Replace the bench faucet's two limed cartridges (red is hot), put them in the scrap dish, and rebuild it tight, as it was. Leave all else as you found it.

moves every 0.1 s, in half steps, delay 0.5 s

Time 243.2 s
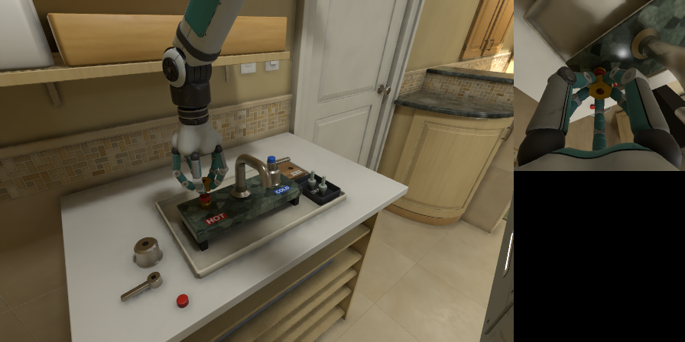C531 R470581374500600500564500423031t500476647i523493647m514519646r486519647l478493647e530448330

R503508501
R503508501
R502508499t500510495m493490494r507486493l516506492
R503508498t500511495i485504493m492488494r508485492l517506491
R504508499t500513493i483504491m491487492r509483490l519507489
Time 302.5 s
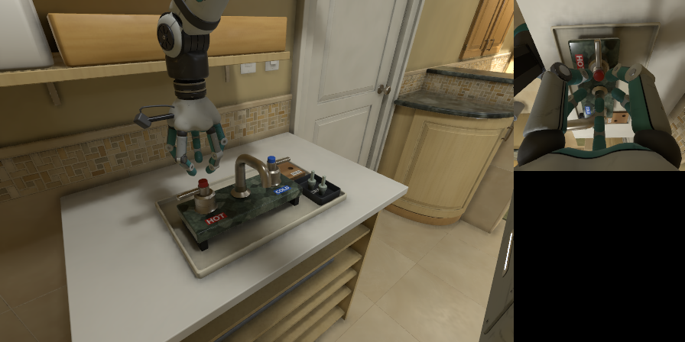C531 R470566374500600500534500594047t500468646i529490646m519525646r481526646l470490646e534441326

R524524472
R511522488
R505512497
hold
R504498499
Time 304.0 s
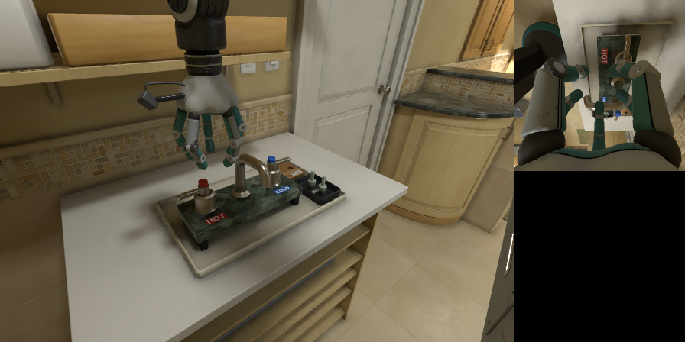C531 R480555360500600500534500594060t500462646i535488646m522530647r477531646l464489647e545427316

hold
hold
hold
hold
hold
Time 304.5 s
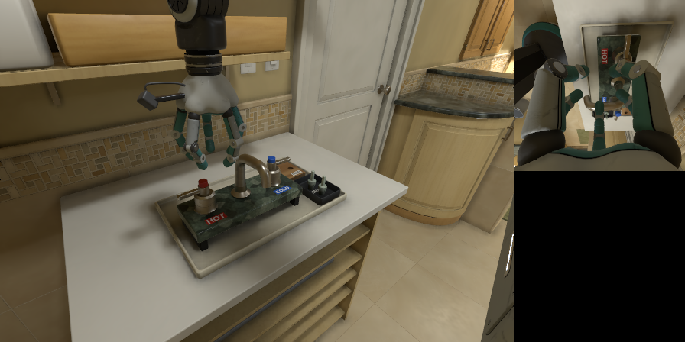C531 R480555360500600500534500594060t500462646i535488646m522530647r477531646l464489647e545427316

done
